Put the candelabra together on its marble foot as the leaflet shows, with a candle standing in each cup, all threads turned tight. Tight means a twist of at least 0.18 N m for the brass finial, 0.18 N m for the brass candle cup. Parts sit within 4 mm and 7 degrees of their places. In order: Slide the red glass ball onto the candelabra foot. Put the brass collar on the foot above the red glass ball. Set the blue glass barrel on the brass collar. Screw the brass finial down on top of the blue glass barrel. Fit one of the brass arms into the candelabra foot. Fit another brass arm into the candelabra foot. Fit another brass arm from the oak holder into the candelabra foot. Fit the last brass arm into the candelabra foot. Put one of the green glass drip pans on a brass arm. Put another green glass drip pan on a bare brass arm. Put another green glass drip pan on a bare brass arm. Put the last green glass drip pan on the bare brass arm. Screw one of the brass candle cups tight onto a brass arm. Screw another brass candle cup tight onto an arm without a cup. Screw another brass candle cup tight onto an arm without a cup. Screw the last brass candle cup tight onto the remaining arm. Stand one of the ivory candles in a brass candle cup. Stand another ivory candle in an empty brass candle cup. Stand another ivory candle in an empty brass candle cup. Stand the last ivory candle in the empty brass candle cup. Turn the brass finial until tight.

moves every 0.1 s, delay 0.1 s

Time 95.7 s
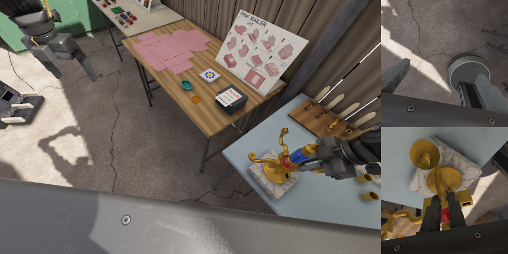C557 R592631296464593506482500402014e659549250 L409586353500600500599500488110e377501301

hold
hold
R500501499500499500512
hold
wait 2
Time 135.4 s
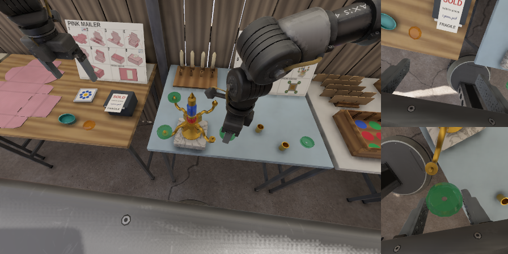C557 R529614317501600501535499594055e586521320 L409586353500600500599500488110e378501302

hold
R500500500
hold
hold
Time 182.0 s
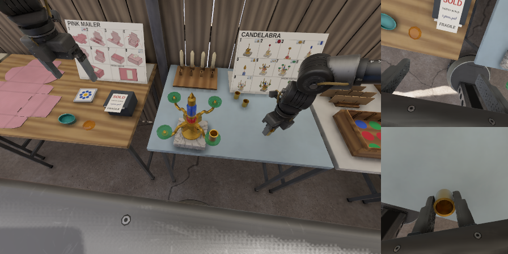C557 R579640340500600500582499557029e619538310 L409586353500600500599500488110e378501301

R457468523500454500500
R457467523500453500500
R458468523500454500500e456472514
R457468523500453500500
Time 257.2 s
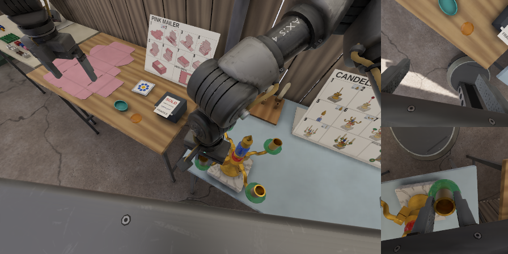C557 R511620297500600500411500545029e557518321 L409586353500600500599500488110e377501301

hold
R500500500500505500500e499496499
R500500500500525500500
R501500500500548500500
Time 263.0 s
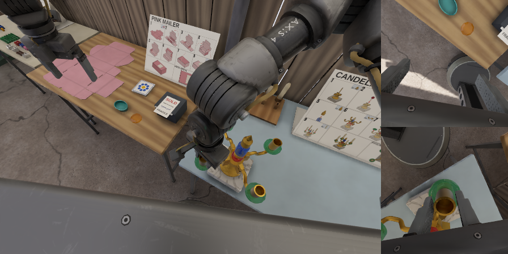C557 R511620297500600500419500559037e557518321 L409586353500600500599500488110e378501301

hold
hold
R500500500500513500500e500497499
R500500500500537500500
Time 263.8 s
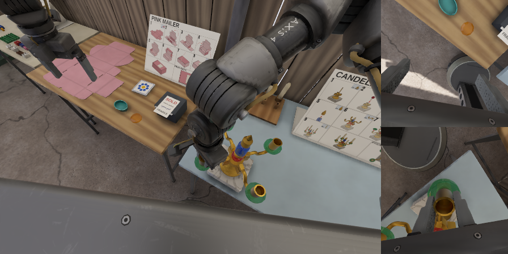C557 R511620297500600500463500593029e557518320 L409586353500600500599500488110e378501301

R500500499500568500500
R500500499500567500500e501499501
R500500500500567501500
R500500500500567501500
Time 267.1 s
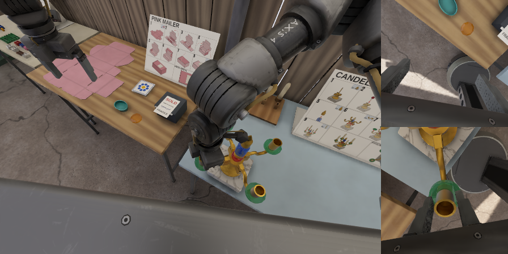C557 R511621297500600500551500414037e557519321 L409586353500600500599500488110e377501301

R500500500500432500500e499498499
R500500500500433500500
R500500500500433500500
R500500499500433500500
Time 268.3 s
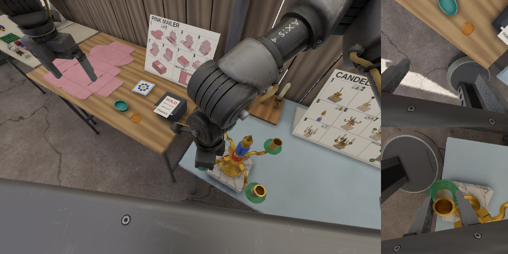C557 R511620297500600500494500600037e557518320 L409586353500600500599500488110e378501301

R500500500500432500500e500499500
R500500500500433500500
R501500500500446500463
R500500500500469500500
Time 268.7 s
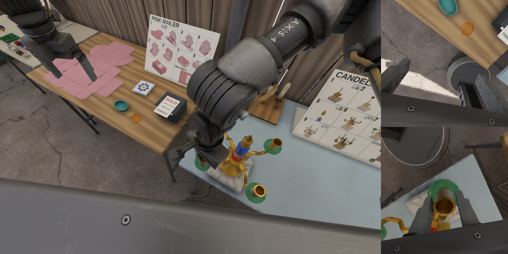C557 R511621297500600500420500559037e557518320 L409586353500600500599500488110e378501301

hold
hold
hold
hold
R500500500500513500500
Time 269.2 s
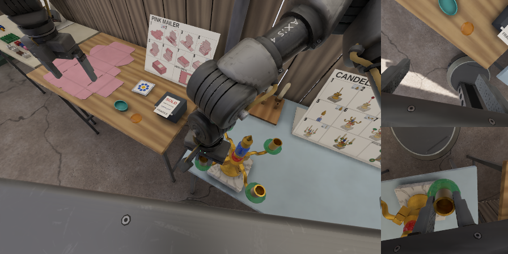C557 R511621297500600500411500545029e557518320 L409586353500600500599500488110e378501302

R500500500500537500500
R500500500500557500500e500499500
R500500500500567500500
R500500499500567500500
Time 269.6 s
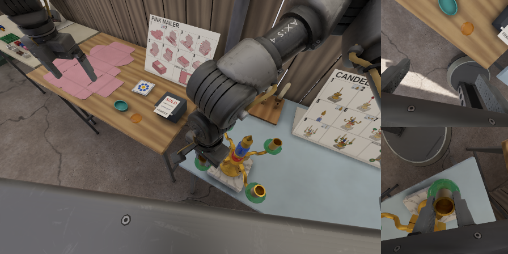C557 R511621297500600500444500583029e557518320 L409586353500600500599500488110e377501301

R500500499500567500500e500500500
R500500499500567501500
R500500500500568501500
R500500500500567501500e501500500
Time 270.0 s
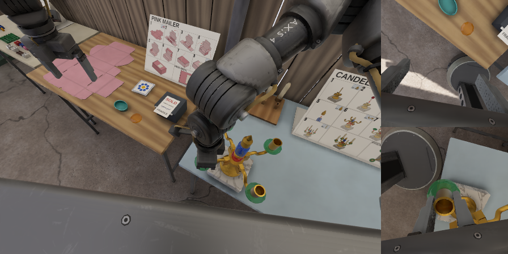C557 R511620297500600501529499596029e557518320 L409586353500600500599500488110e378501301

R500500500499567501500
R500500500499567501500
R500501500500567501500e502501501
R500501499500567501500
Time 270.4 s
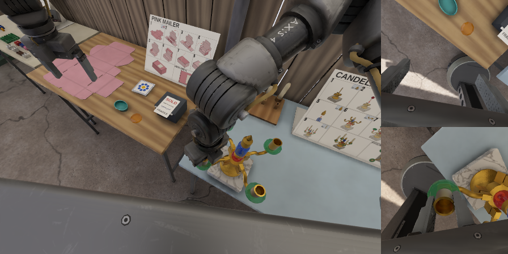C557 R511620297501600500592499538028e557518321 L409586353500600500599500488110e378501302

R500501499500567501500
R500501499499567501500e503502501
R500502500499568502500
R500502500500568502500
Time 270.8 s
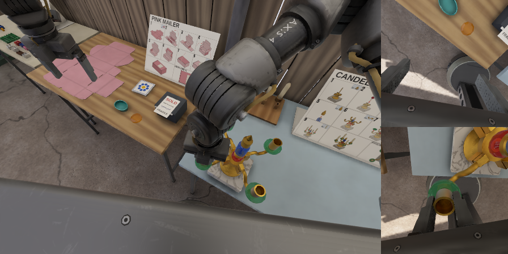C557 R511620297501600501588499453028e556518320 L409586353500600500599500488110e378501302

R501502500500568501500e503502501
R501501499499567501500
R502501499499569501500
R502501498499569500500
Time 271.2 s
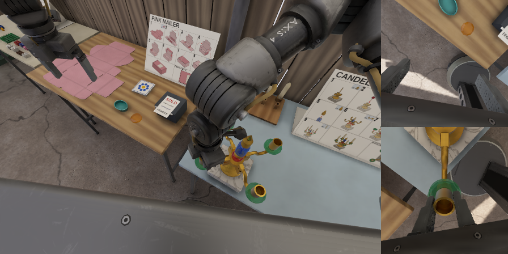C557 R511620297500600500520500402030e558518320 L409586353500600500599500488110e378501301

R502501499500569500500e499500500
R501501498499555500500
R501500499499531500500
R500500499
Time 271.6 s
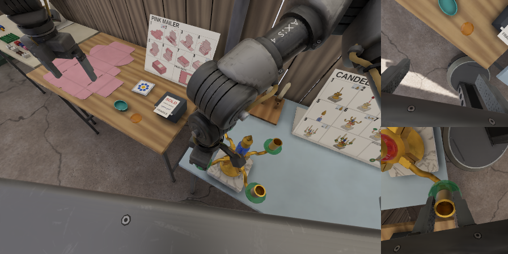C557 R511621297500600501445501417029e557518321 L409586353500600500599500488110e378501301

hold
hold
R499501498499501500510
R499501498499501500508
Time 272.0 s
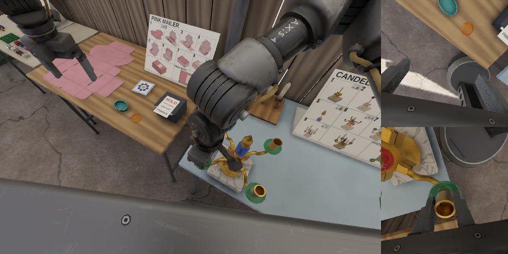C557 R511621297500600501442501419029e557518320 L409586353500600500599500488110e378501301

hold
hold
R501500501500497501500
R501499501500480500500
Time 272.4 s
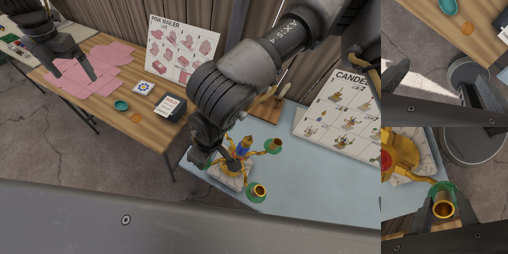C557 R511621297500600500442500419037e557519321 L409586353500600500599500488110e378501301

R500499500500461500500
R500499499500448500500e499498499
R500500499500445500500
R500500500500444500500
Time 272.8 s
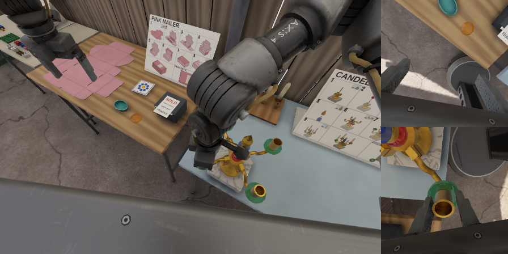C557 R511621297500600500497500400037e557518321 L409586353500600500599500488110e378501301

R500500500500447500463
R500500500500465500500
R501500500500484500500
hold
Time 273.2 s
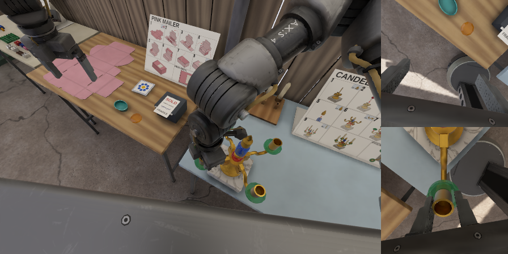C557 R511621297500600500545500411029e557519321 L409586353500600500599500488110e378501301

hold
hold
R501500501501503500500
R501500500501520500500e498497499
R501500500500540500500
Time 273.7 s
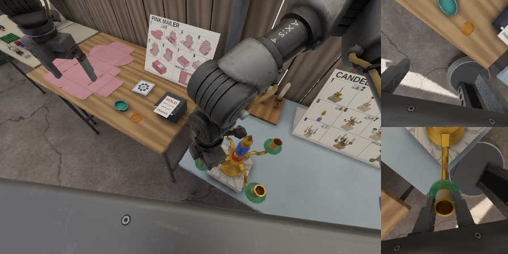C557 R511621297500600500543501410029e558519321 L409586353500600500599500488110e378501301

R501501499499554500500
R501501499499557500500e500500500
R501500499499557500500
R501500498499553500500
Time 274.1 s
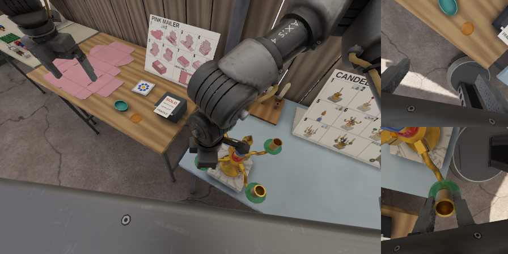C557 R511621297499600501479501402030e557518320 L409586353500600500599500488110e377501301

R500500498499537500500
R500501499
R500501499499505500500
hold
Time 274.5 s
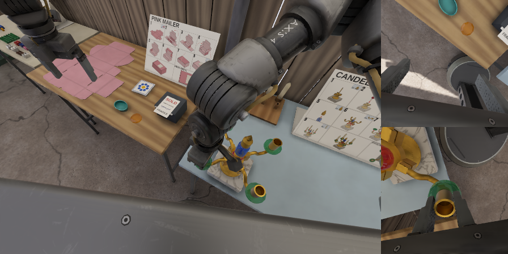C557 R511621297500600501442501419029e557519321 L409586353500600500599500488110e378501301

hold
hold
R500501498499500500512
hold
hold
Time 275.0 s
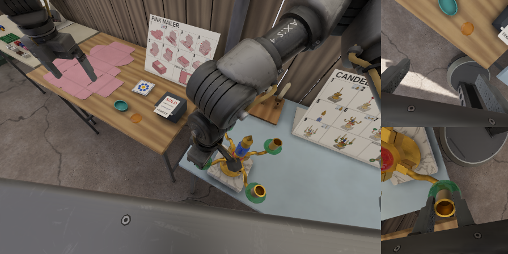C557 R511621297500600501442501419032e557519321 L409586353500600500599500488110e378501301

hold
hold
hold
R500493500
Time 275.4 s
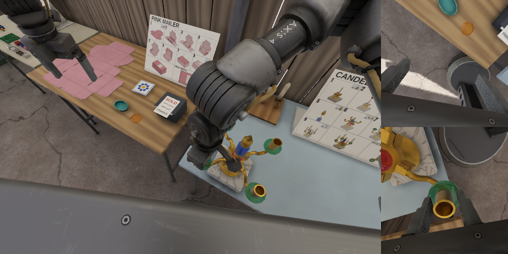C557 R511621297500600500441500419041e557519321 L409586353500600500599500488110e378501301

R500482500
R502466502499496499500
R505453506498488496500e514460482
R512448518497481494497e520456478
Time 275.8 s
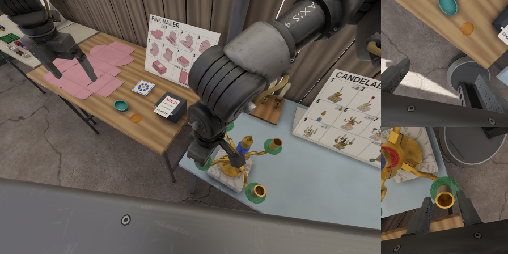C557 R512610298502600499446500416041e561510317 L409586353500600500599500488110e378501301

R521453532496476492500
R529467547496475491500
R534485557497475490500
R536501561498476490500e501498499
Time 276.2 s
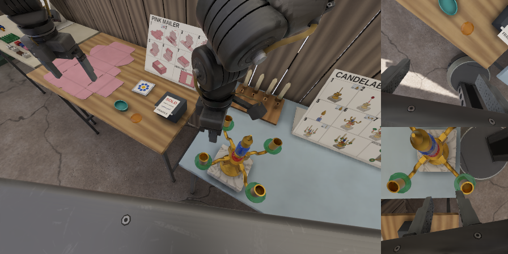C557 R521596313513599497475500403038e568500311 L409586353500600500599500488110e377501302

R536511563499475490500e494504503
R536515564500474490500e489507505
R536517563501474490500e487511507
R536518563502475490500e487513508
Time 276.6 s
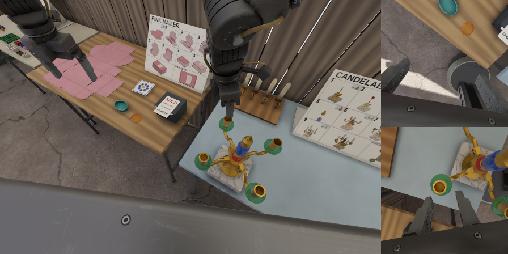C557 R535601337526597501508499400038e565502313 L409586353500600500599500488110e378501301

R535519563503475490500e488515509
R535518565504474491500e495522512
R535518565505474491500e501527514
R535518564505475491500e509532516
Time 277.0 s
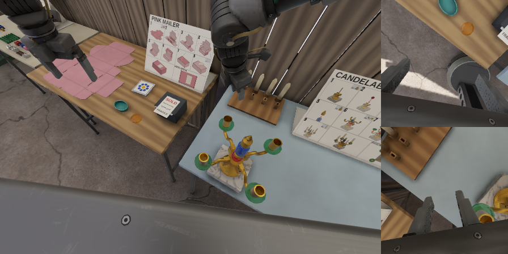C557 R548607361534593514540500408038e563509317 L409586353500600500599500488110e378501301

R534518564506475491500e512533515
R534518566507474492500e520538516
R533518566508474492500e527543514
R533517566508474493500e533546512
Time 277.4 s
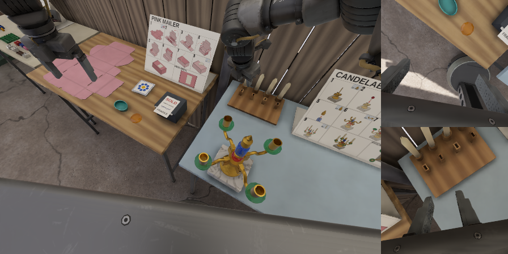C557 R560613386536588532567500426038e570523323 L409586353500600500599500488110e378501301

R532518565508474493500e533549509
R531518564509475494500e533548505
R531518562509476495500e526542502
R527515556509478496500e520537501
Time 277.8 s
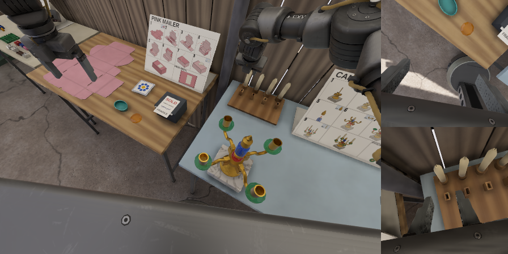C557 R572620410528581551588500452038e581540325 L409586353500600500599500488110e377501301

R520511544508483497500e511530502
R512508527506489498500
R505504513
hold
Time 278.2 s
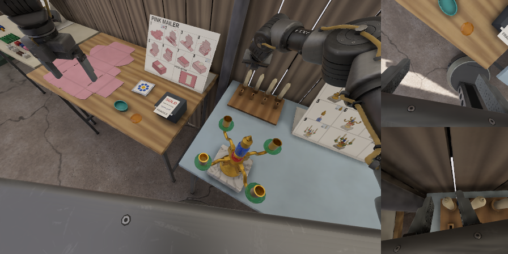C557 R578623422521577561594500467038e583549325 L409586353500600500599500488110e377501301

hold
hold
hold
hold
R500501500
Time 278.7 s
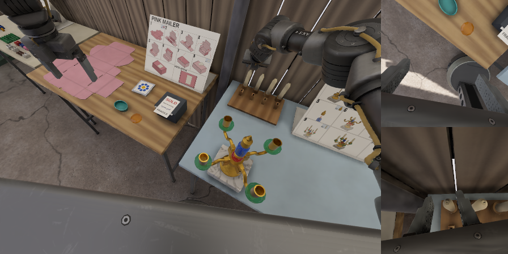C557 R578623422521576561594500467038e584549325 L409586353500600500599500488110e377501301

hold
hold
hold
R500513500
R501525500
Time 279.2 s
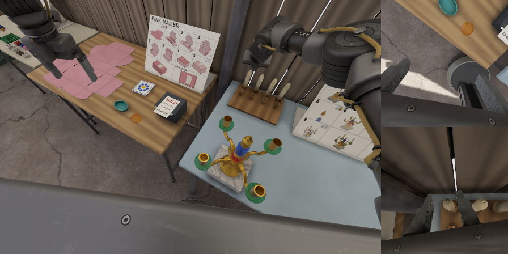C557 R578624423521576561594500467038e583550326 L409586353500600500599500488110e377501302

R501535500
R501534501
R500535500
R500532500
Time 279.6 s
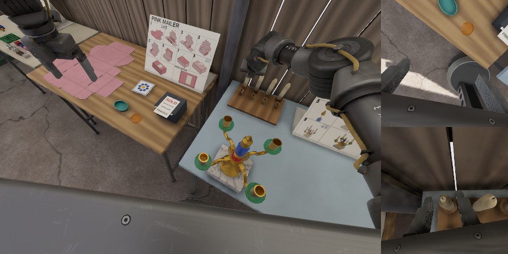C557 R578638423521576561594500467038e580560326 L409586353500600500599500488110e377501301

R500525500
R500517500500500500462
R500508500
hold
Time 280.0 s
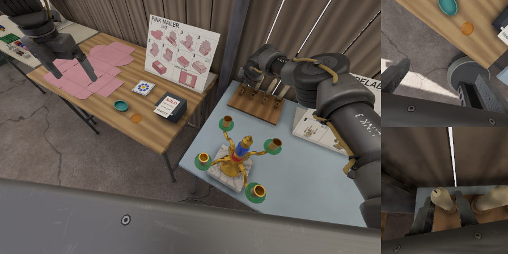C557 R578645423521577561594500467020e578566325 L409586353500600500599500488110e377501301

hold
R500498500
R500494500
R501487500
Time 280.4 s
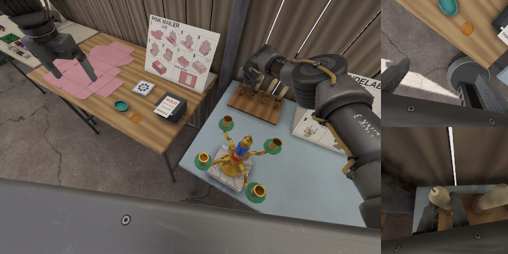C557 R578645423521576561594500467020e578566326 L409586353500600500599500488110e377501301

R500478500
R500472499
R500467499
R500467499
